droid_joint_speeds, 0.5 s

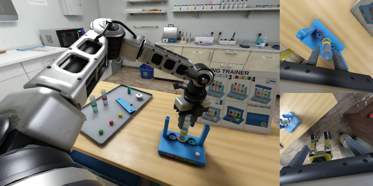R joints 156 35 -121 91 -39 103 -133, 360 -182 436, 0 0 -100, 0 -100 0, 110. L joints -66 146 55 96 -70 69 109, 470 176 123, 0 -1 -100, 84 -54 0, 39. Torso joints 382. Base. Head 46 32. Camera 103 64 477, 60 61 -53, 71 -70 0

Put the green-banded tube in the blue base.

[0.00, 0.00, 0.00, 0.00, 0.00, 0.00, 0.00, 0.00, 0.36, -0.35, 0.06, 0.13, 0.13, 0.38, -0.31, 0.53, 0.001, 0.000, 0.000, 0.000, 0.00, 0.00]
